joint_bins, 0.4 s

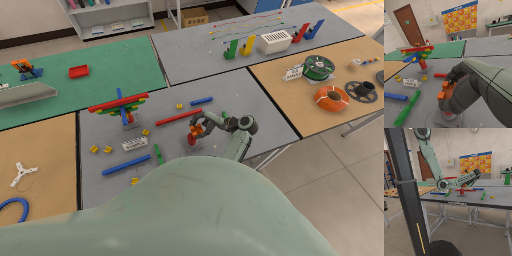R joints 21 8 98 59 -102 -19, 504 65 137, -35 64 -68, 87 49 1, 50, tips 19 21 148, 31 90 150, 8 90 149, -14 52 68. Torso joints 726. Base. Head 10 60. Camera 96 12 870, 49 9 -87, 17 -98 0

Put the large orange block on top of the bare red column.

120 118 134 126 137 128 79 128 128 128 128 128 128 128 128 128 128 128 128 128 128 128 128 128 128
